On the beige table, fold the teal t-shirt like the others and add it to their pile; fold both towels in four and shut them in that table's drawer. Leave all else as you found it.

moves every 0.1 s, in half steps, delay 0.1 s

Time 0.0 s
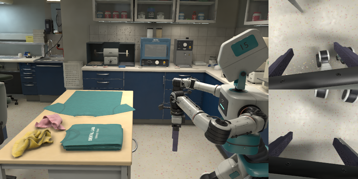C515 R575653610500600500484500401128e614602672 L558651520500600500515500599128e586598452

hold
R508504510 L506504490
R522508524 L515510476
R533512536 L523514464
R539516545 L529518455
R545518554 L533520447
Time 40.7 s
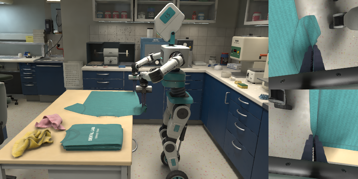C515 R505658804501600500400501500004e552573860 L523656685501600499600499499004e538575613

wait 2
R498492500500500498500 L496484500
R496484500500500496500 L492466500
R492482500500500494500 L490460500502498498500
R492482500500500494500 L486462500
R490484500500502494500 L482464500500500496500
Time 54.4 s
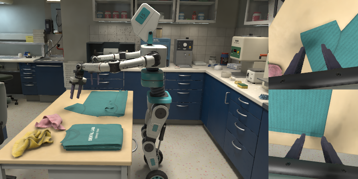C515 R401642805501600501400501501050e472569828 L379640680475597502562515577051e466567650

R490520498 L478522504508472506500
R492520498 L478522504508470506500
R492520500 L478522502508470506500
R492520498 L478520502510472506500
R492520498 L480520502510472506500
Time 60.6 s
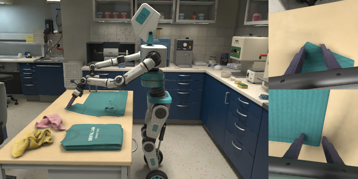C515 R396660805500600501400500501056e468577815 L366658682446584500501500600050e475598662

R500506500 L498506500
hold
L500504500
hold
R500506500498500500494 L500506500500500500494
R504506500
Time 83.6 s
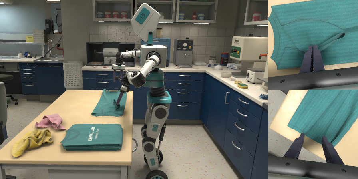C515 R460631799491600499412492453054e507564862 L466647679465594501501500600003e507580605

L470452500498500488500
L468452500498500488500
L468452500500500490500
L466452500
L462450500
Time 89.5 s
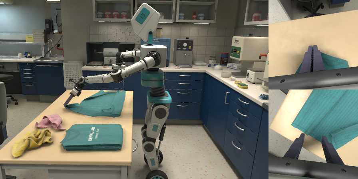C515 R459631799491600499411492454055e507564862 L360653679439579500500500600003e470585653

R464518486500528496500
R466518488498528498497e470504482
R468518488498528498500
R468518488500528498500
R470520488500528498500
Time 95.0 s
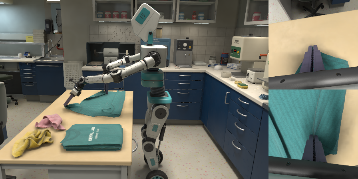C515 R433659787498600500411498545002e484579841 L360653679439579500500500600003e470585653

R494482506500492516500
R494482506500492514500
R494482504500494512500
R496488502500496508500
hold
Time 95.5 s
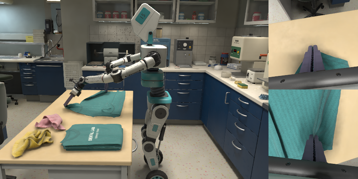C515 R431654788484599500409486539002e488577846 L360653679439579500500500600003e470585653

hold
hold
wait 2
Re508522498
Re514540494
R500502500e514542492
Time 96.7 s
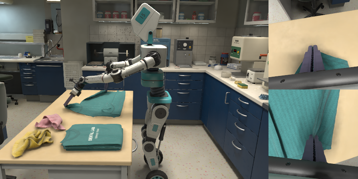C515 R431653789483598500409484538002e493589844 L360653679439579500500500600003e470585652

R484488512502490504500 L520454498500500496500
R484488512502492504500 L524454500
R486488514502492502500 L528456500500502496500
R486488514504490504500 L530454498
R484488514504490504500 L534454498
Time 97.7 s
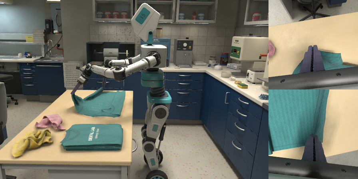C515 R423647796476597500405476521002e494585847 L378628679440580500501500600003e476577631

R490492514504490506500 L556470502500500500500e522490466
R490492512502490506500 L556476500e524494468
R490494512502492508500 L556478500500500502500e524490468
R492496512504492508500 L556482500500500502500
R494496508504490508500 L556486500500500502500
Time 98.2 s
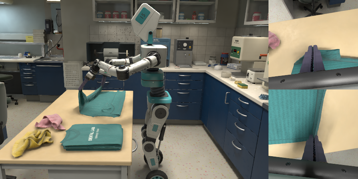C515 R419645800470595500405470511002e495584849 L393619678439579500501500600003e483573622

R498498508502492508500 L554494500500500502500
R502502508502494512500 L554504500500500502500
R504504504502496514500 L554512500500500502500
R506508504502496516500 L552522500500500502500
R508510502502496516500 L550530500500500502500
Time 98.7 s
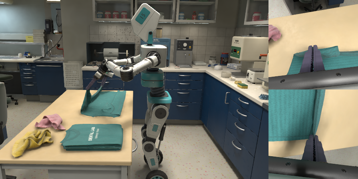C515 R419645802459591501409459504002e502584854 L410619678437578500500500600003e491575614

R508510502502496516500 L546534500500500502500
R510510502502496514500 L540536502500500502500
R510512502500498512500 L536536502
R508514502500500512500 L532538500
R508514502500500512500 L528542498
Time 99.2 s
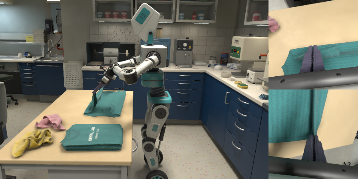C515 R421648802448586500414448501002e507584857 L421627679435576500500500600003e496578611

R510516500500500512500 L526544500e516510492
R510516500500500512500 L524542500e512508496
R508516500500500512500 L522542500
R508516500500500512500 L520542500
R508516498500498510500e520516500 L516540500
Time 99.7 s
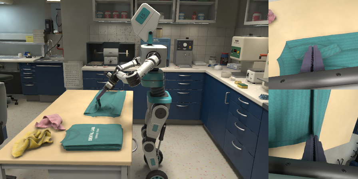C515 R424652802439579501421439501002e513586859 L428639678436576500500500600003e501581610

R506516494500498508500e534544490 L514540500
R504514500500500506500e544558484 L512534502
R504508508500502504500e532536490 L506518500
hold
hold
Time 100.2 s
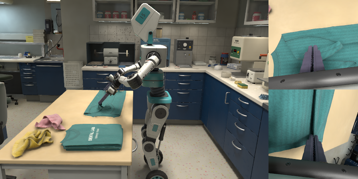C515 R426656802434575500425434500002e521595857 L431648679436576500500500600003e503585610

hold
L500500500
R500502500
R500502498
hold
hold
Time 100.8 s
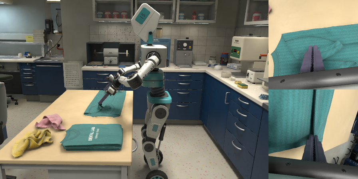C515 R425656802433575500425433500002e521595856 L431648678436577500500500600003e503585610

R508502500 L514502500
R516502502500500498500 L526506500
R518502502e512502502 L528508500
R514504502500500498500 L522508500
R510504500500500498500 L514504500500502500500
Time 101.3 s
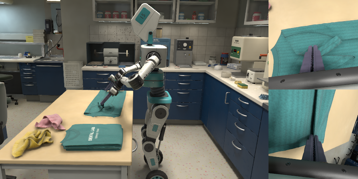C515 R429656802434575500425434501002e523595857 L436650678436576500500500600003e505586609

R508502500 L508504502
Re496492502 L500504500500500494500
L492504500500500488500
L484502500500500486500
L480500500500500486500
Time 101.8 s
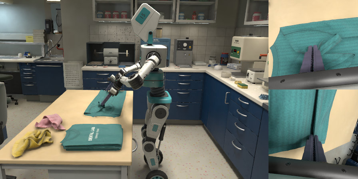C515 R430657802435576500424435501002e523594858 L436651678440580500501500600003e504585609

L476500500500500486500
L472500500500500486500
L470500502502500486500
L472500500502500486500
L474502500500500484500
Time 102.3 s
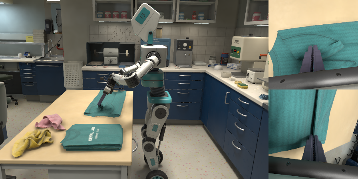C515 R430657802435576500424435500002e523594858 L429651679452587501501499600003e498583612

L474504500498500480500
L474508500500502478500e462488526
L472510500500500478500
L472512500500500478500
L472512500500500478500
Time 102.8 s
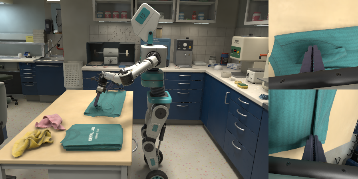C515 R430657802435576500424435500002e523594858 L421653679470595500501500600003e489581618

L470514500500500478500
L472514500500500480500
L484508500500500488500
L494502500
hold
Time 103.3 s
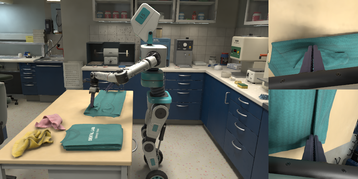C515 R430657802435576500424435500002e523594858 L415656679486599501501499600003e480582628

hold
hold
hold
R502502500502500494500 L494508498
R504504500502502490519 L490514498498500500532
hold
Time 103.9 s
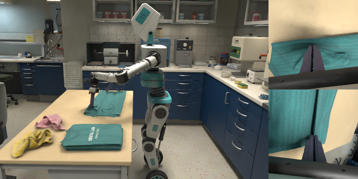C515 R430657802437578501422437500002e522594858 L415657678486599500500500600003e480582628

R502502500500500498500
hold
hold
hold
R504502500500500498500 L500500500500500500505
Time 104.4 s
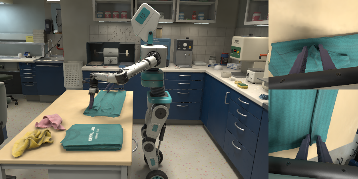C515 R430657802438579501421438500021e521594857 L414658678486599500501500600035e480582629

R514502500500500490500 L500494500
R526502500500500480504 L500486500500500500505
R532500500500500476500 L498480500
R530496500500498476509 L500478500500500500503
R530492498500496478500 L502476500500498500500
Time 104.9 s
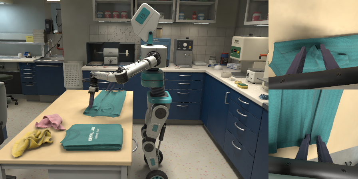C515 R437657802452588501412452500027e519592858 L414654678486599500501500600048e480581629

R532488498502494480508 L502472502500496500504
R534484498504494480500 L504470504500496500500
R532482496502494480505 L504468506500496500503
R528480496502492480500 L504470506500496498500
R524480498504492482503 L504470508500494498500
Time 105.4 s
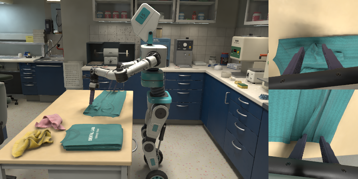C515 R445653802468595500405468495040e516589858 L415646679486599499497500600055e479579628

R520480496504486484500 L502472510500492500500
R516478494504478486503 L502474512500490500500
R514474492504474488500 L502476514500490500500
R514472490504472490503 L502476516500490500500
R512470488504472490500 L502476518500490500500
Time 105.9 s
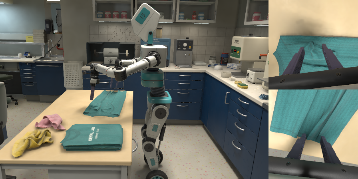C515 R450646800481598499405481476049e512587857 L416639682486599498489500599055e477576630

R510470486504474490503 L502478522500490500500e488486512
R508468484504474488500 L504478522500490500500
R506466484506474488503 L502478524500488500500
R502464482504472490500 L502482526500488500500
R500466482504474490500e464488484 L502484524500490500500
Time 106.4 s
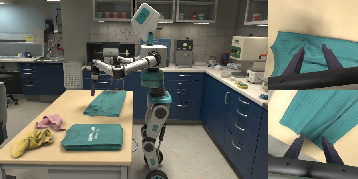C515 R452637796491600500413492451055e504586854 L416633689486599497478500598055e474574633

R500478490502486494500e476488490 L502488516
R500492496502496498500
hold
hold
hold
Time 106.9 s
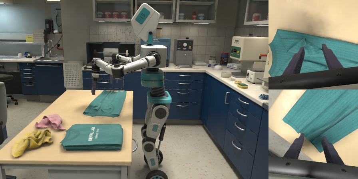C515 R452633794495600501418496443055e499584852 L417631691486599496475500597055e473573636

hold
hold
R498500502
hold
R500500500
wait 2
B500500496
B500500486
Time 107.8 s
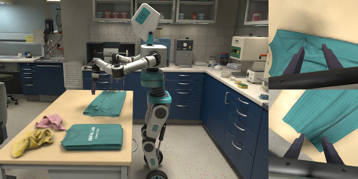C515 R452633794495600501418496443055e499584852 L417631691486599496475500597055e473573636

L500500502 B500500471
R500500502 L498500504 B500500457
R500500504 B500500445
L500500502 B500500437
B500500431
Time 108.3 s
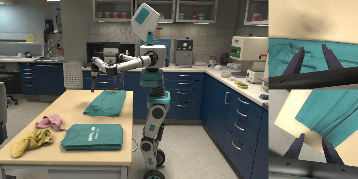C515 R463633809495600502410496456055e515584858 L412631712486599499490500600055e461573647

R502500500 L500500502 B500500429
B500500431
B500500437
L500498500500500500500 B500500445
L499500498 B500500456
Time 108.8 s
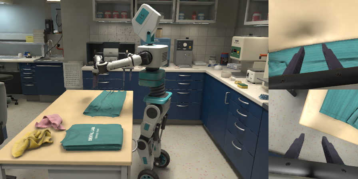C515 R485633829495600503402496481055e549584863 L412631749486599502516500599055e442573674

L499500498 B500500470
R497500499 B500500485
R496500497 L500500496
hold
hold
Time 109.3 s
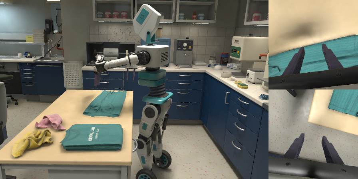C515 R493633834496600503401496488055e562584863 L413631759486599503523500597055e437573685

hold
R499500498500498500500 L502500504
R489500483500486500500e484496500 L506502524500498500500
R479502468499472498500e468490499 L511502546501496502500
R475504466499466498500e461494496 L513504554499494503500
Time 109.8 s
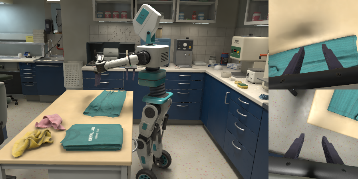C515 R491633831496600503402496481055e560584863 L414631763486599503522500597055e437573686

R477504465499464498500 L514506552499494503500
R477504465500464500500 L515506549501496502500
R478506467502466499500e464498492 L514508547502496504500
R479508468501466497500e467496493 L511510546502494504500
R479508470499466498500 L513512545
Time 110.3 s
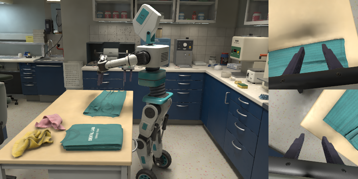C515 R485635822497600502414499449055e549583861 L418633777484599502517501598055e439574700

R481510474499466498500 L512512544501496502500
R481510474500466500497 L513514541501494502497
R482512475500466500500 L511514537501494502500
R485512476499466498500 L510516536502496504500
R485512476499466498500 L512516535502496504500
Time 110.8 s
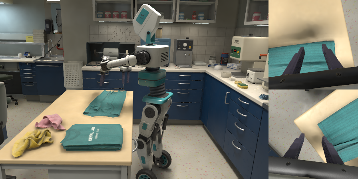C515 R479638814498600501435499424055e541584858 L421637788482598502512500599055e442575712

R486514478499466498500 L513516532501496502500
R488514482499466498500 L509516529501496502500
R487514484500466500500 L507518526501494502500
R488514486500466500500 L509518525501494502500
R491516487500466500500 L510518522500496504500
